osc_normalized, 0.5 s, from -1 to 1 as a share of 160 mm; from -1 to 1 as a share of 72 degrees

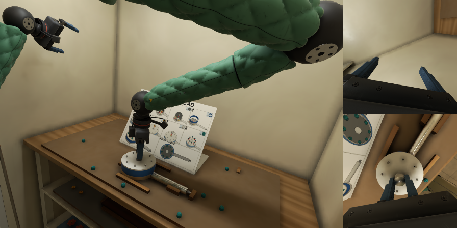R 406 -426 90, 0 0 -100, -97 -23 0, 27. L 665 -44 473, 93 -31 -22, 0 58 -82, 110. Base. Camera -244 -488 486, 95 -6 -32, -2 -99 12

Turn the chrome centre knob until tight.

[-0.002, 0.001, 0.004, 0.001, 0.000, -0.222, 1.00, 0.000, 0.000, 0.000, 0.000, 0.000, 0.000, -1.00, 0.000, 0.000, 0.000]
